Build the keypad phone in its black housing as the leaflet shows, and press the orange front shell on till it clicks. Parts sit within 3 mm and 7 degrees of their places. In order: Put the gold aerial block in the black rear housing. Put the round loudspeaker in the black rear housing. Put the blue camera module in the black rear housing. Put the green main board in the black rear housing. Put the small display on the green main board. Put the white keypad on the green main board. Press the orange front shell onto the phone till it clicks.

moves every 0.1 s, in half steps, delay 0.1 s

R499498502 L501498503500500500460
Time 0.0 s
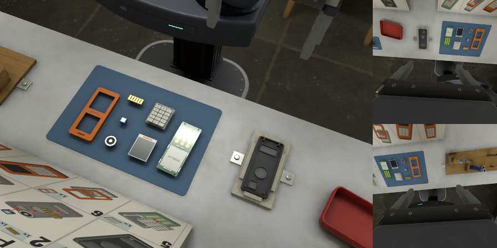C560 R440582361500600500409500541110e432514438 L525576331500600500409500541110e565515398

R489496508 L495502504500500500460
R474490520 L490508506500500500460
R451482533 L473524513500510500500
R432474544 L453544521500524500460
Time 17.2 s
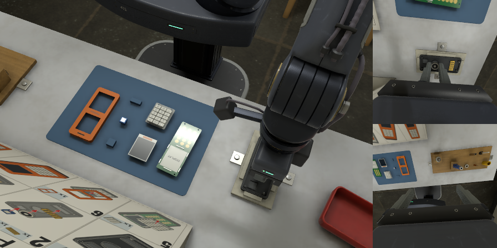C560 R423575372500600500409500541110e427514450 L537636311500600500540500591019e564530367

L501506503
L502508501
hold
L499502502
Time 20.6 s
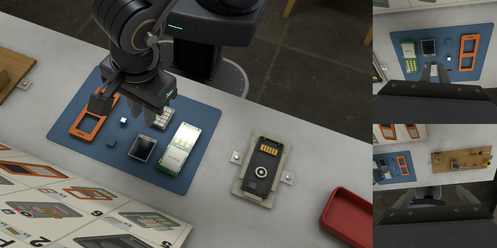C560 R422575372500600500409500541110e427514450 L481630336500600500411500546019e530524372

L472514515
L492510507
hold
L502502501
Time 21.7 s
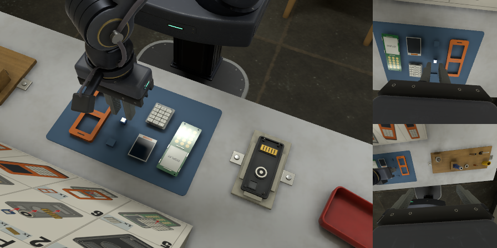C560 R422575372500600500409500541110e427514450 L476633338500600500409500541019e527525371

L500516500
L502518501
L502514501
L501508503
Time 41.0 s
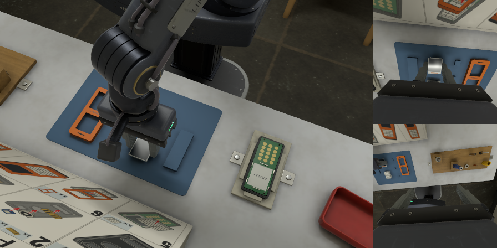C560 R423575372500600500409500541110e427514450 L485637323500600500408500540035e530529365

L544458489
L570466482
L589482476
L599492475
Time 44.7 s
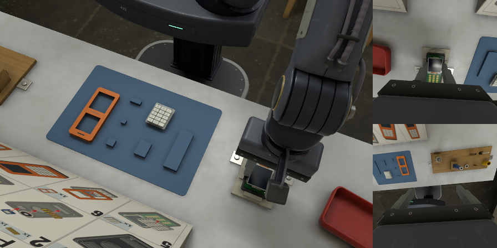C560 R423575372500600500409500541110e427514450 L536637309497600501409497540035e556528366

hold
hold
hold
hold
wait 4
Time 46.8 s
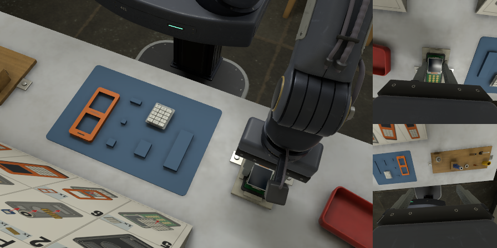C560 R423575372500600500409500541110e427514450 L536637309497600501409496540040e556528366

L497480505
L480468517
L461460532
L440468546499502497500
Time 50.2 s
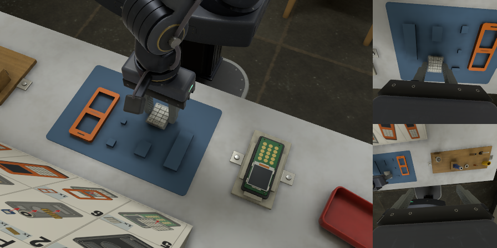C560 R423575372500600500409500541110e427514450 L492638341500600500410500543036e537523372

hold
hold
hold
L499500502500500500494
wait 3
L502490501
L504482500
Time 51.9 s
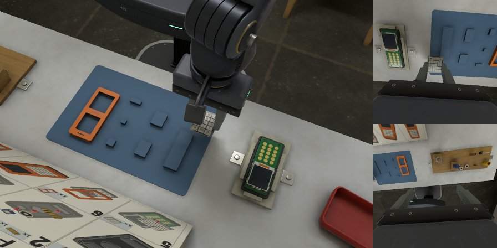C560 R423575372500600500409500541110e427514450 L515630331500600500409500542033e552520378

L591502464
L586506468498498499500
L567512474
L545520483
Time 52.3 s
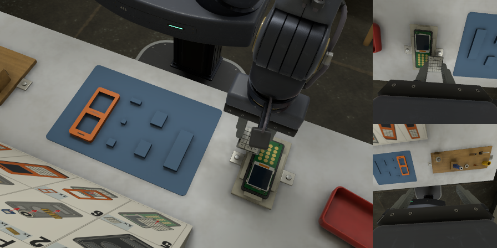C560 R423575372500600500409500541110e427514450 L537631322500600500408500540033e559521377

L522518491
L508512497
hold
hold
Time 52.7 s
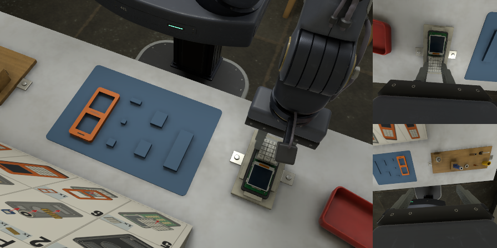C560 R423575372500600500409500541110e427514450 L541634321500600500408500540033e559523375

hold
hold
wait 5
L500500504502500505500
L502500505503500511500
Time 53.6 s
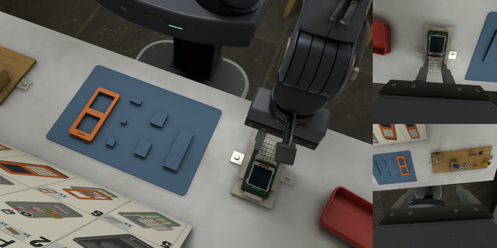C560 R423575372500600500409500541110e427514450 L541634321500600500408500540033e559523375

L502500505
L502502505
hold
L501502503
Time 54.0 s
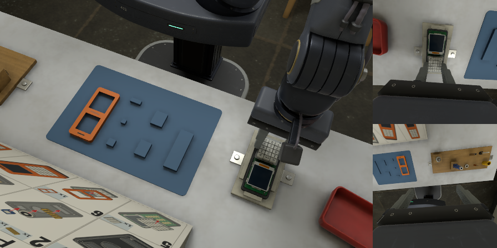C560 R423575372500600500409500541110e427514450 L541635321496600501408495540033e561523375

L502504501
L502504501
L499502502
L499502502
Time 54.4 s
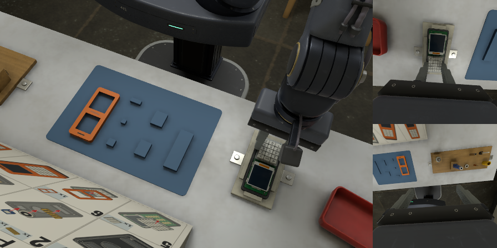C560 R423575372500600500409500541110e427514450 L541636321496600502408495540033e561523375

L499502502
L501502503
hold
hold
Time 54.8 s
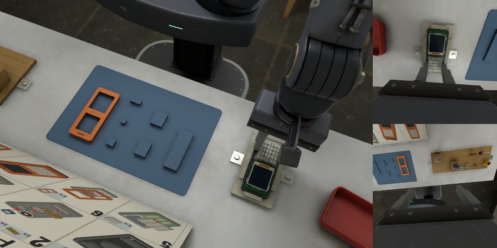C560 R423575372500600500409500541110e427514450 L541637321496600501408495540033e561523374

L499500502500500500510
L499500502500500500504
hold
hold
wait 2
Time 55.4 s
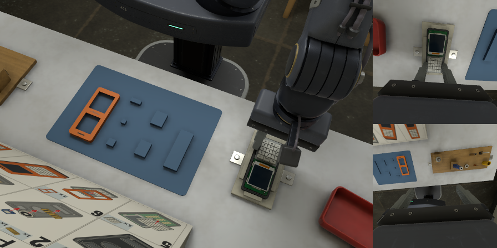C560 R423575372500600500409500541110e427514450 L541637321496600501408495540037e561523374

hold
hold
hold
hold
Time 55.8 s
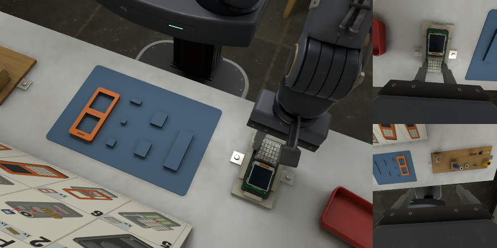C560 R423575372500600500409500541110e427514450 L541637321496600501408495540037e561523374

hold
hold
hold
L500490500
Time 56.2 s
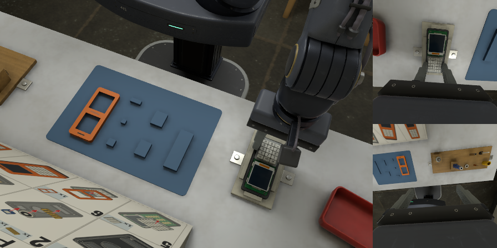C560 R423575372500600500409500541110e427514450 L541637321496600502408495540037e561524374

L496480503500500500518
L470468509
L439464518
L416474524499500497500
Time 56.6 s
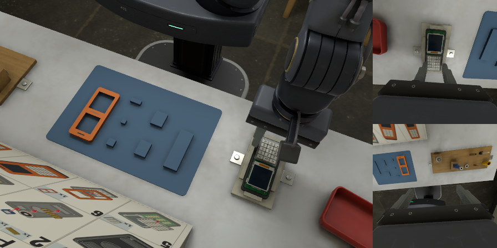C560 R423575372500600500409500541110e427514450 L539633322496600502408495540037e560522376

L403488526
L396496527
L398498528
L399500529499500497500
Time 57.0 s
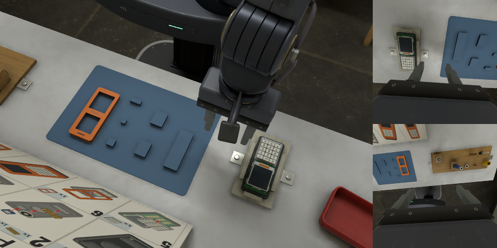C560 R423575372500600500409500541110e427514450 L516630327497600501408497540055e551521376

L395498529
L395498529
L395498529498500499500
L398500528
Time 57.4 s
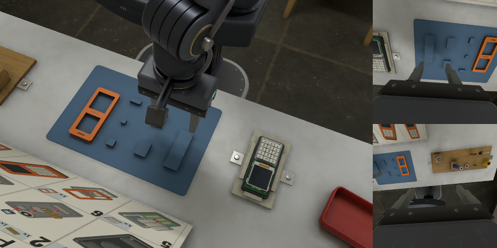C560 R423575372500600500409500541110e427514450 L494630333499600501408499540055e539522373

L398500528
L398500528500500500500
L403502526
L421510522
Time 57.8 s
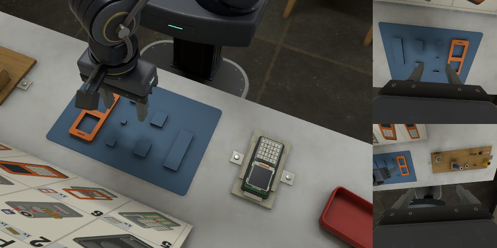C560 R423575372500600500409500541110e427514450 L472630339500600500408500540055e524526372

L444518516
L470518509
L491512504
L501506503498502499500
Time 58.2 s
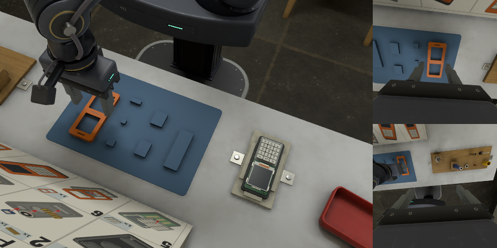C560 R422575372500600500409500541110e427514450 L461634342500600500408500540055e517529371

hold
L502498501500500500500
hold
hold
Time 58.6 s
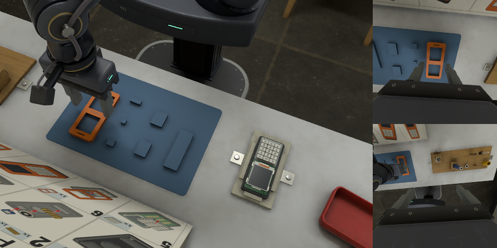C560 R422575372500600500409500541110e427514450 L461634342500600500408500540055e517529371

hold
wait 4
L502506501
L502512501
L502520501
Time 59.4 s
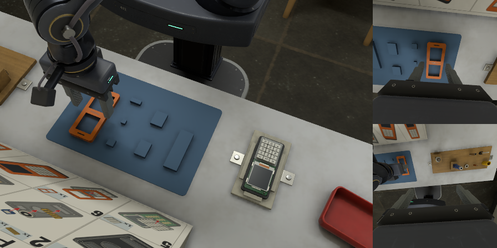C560 R422575372500600500409500541110e427514450 L461635342500600500408500540055e517529370

L500524500
L502518501
L502510501
hold
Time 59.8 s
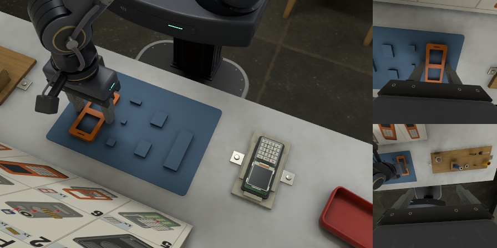C560 R422575372500600500409500541110e427514450 L461639341500600500408500540055e515531369

hold
L501498503500500500481
hold
hold
hold
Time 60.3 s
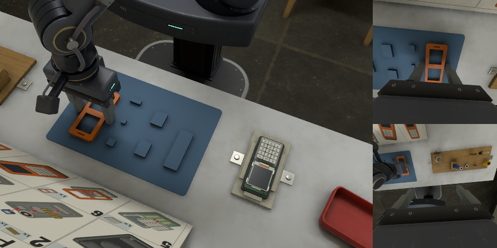C560 R422575372500600500409500541110e427514450 L461639342500600500408500540048e515531369

hold
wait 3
L502490501
L505478498
L524460492
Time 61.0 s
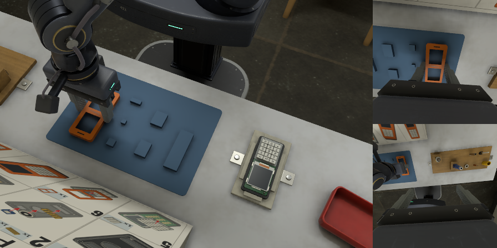C560 R422575372500600500409500541110e427514450 L461638342500600500408500540047e515530370

L547450484
L576460472
L594480466
L601494462
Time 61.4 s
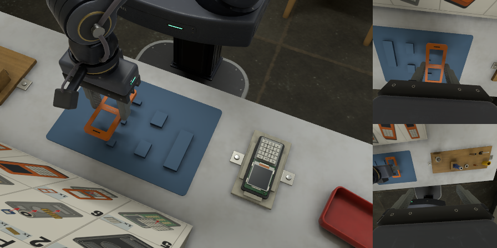C560 R423575372500600500409500541110e427514450 L476630336500600500408500540047e528525371

L601498462
L603500463
L600500464
L601498462
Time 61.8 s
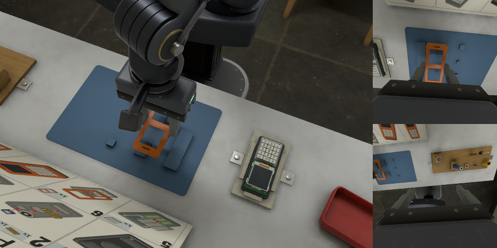C560 R423575372500600500409500541110e427514450 L497630328500600500408500540047e541523372

L603498463
L601498462
L601498462
L600500464
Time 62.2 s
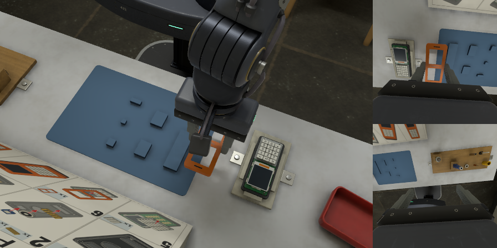C560 R423575372500600500409500541110e427514450 L519630319500600500408500540047e551523372

L597504465
L578512471
L556518479
L531516489
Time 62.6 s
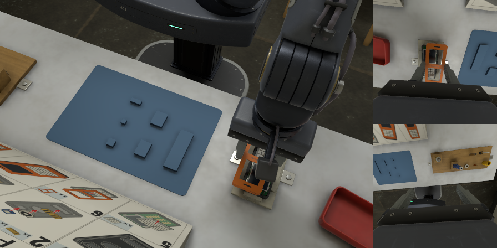C560 R423575372500600500409500541110e427514450 L535632313500600500408500540047e556524372

L510512498
hold
hold
L499498502
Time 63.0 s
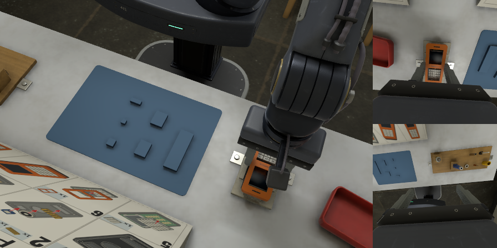C560 R423575372500600500409500541110e427514450 L537634312500600500408500540047e557526370

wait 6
L503500508
L504500513
L504504513
L503508508
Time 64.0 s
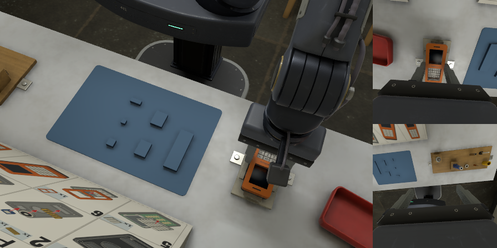C560 R423575372500600500409500541110e427514450 L538634314500600500408500540047e557525370

hold
L501504503
L499502502
L499502502
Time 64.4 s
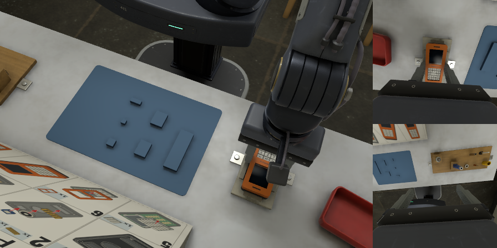C560 R423575372500600500409500541110e427514450 L538636314500600500408500540047e557525370

L500502500498500499500
hold
L501500503
hold
hold
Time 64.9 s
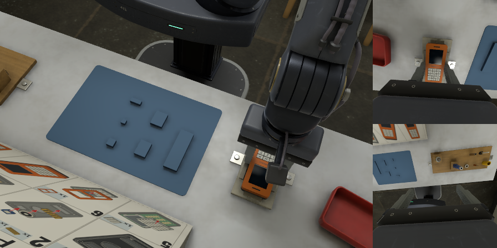C560 R423575372500600500409500541110e427514450 L538637314501600500408501540047e557525370

L499502502
L499504502
L499508502
L499510502
L499512502
L501516503
L501518503
L501520503
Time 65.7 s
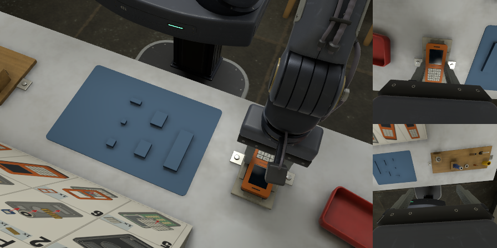C560 R423575372500600500409500541110e427514450 L538637314501600499408501540047e557526370

hold
hold
hold
L501512503
L501506503
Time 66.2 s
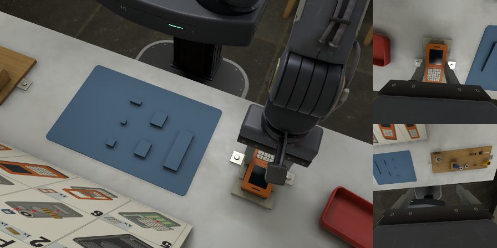C560 R423575372500600500409500541110e427514450 L538637314501600499408501540047e556526369

L499500502
L499496502
L499494502
L499492502
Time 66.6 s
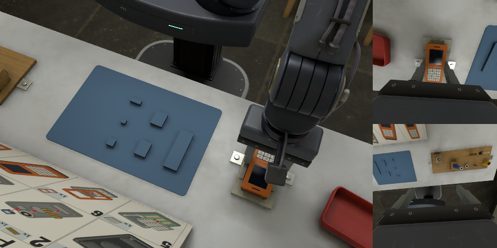C560 R423575372500600500409500541110e427514450 L538637314501600500408501540047e557526370

hold
hold
L502498501
hold
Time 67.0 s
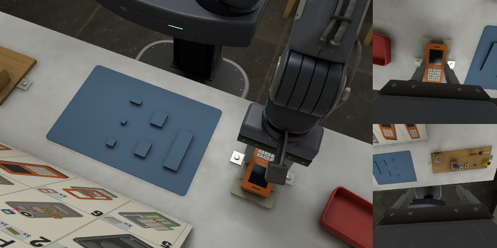C560 R423575372500600500409500541110e427514450 L538636314501600500408501540047e557525370

hold
hold
L499500502
L499502502
L499504502
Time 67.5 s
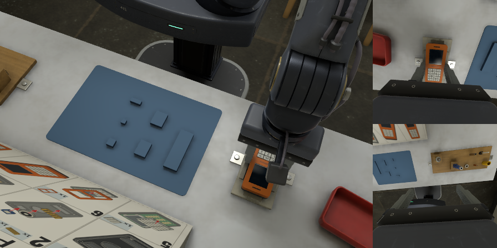C560 R423575372500600500409500541110e427514450 L538636314501600500408501540047e557525370

L499502502500500500510
L502500501500500500509
hold
hold
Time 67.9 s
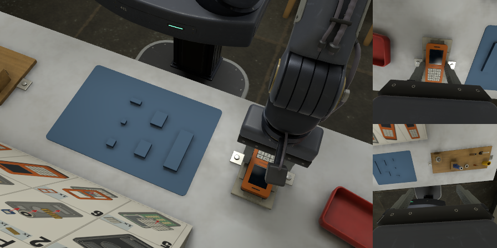C560 R423575372500600500409500541110e427514450 L538637314501600500408501540057e557526370

L499498502
L499490502
L499478502
L500450504
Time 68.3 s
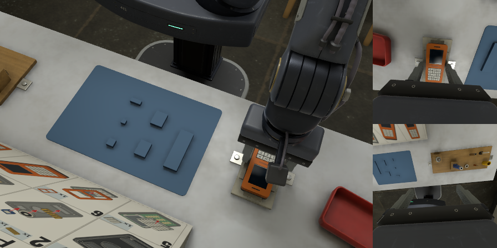C560 R423575372500600500409500541110e427514450 L538635314501600500408501540056e557525371

L501426507
L501410519
L502406535
L504416558
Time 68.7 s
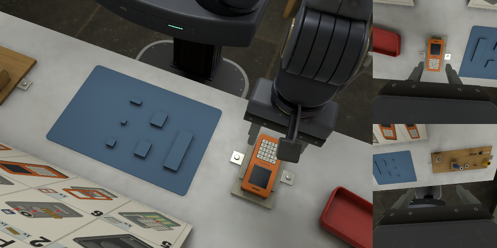C560 R423575372500600500409500541110e427514450 L538620317501600499408501540056e559521378

L504432574
L504448579
L502462573
L503478551
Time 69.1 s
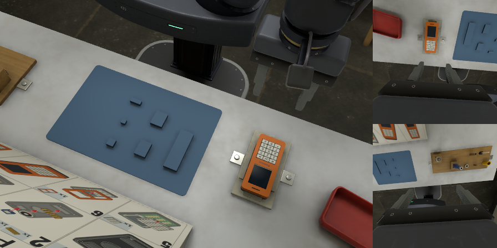C560 R423575372500600500409500541110e427514450 L539606333501600499408501540056e567515399

L502488530
hold
L500498504
hold
